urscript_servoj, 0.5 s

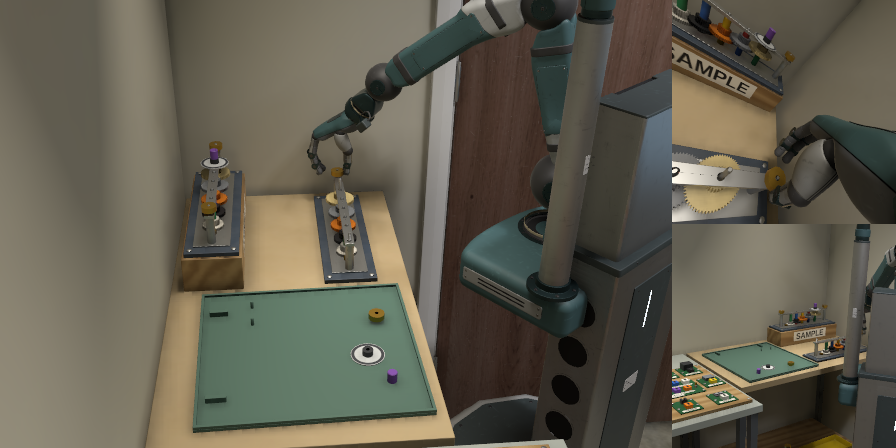R joints -24 5 123 15 0, 493 208 888, -1 0 -100, 91 41 -1, 38, tips 3 16 124, 24 69 125, 7 69 125. Torso joints 470. Base. Camera -691 1230 1641, 65 -57 -49, -66 -75 0
servoj([-0.4190, 0.0910, 2.1501, 0.2626, -0.0039])
rq_move(154)
set_thumb([0.003, 0.016, 0.124])
set_index([0.024, 0.069, 0.125])
set_middle([0.007, 0.069, 0.125])
set_torso([0.470])
set_base([0.000, 0.000, 0.0000])

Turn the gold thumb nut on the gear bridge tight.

servoj([-0.4199, 0.0491, 2.1994, 0.2489, -0.0016])
rq_move(193)
set_thumb([0.021, 0.030, 0.123])
set_base([0.000, 0.000, 0.0016])
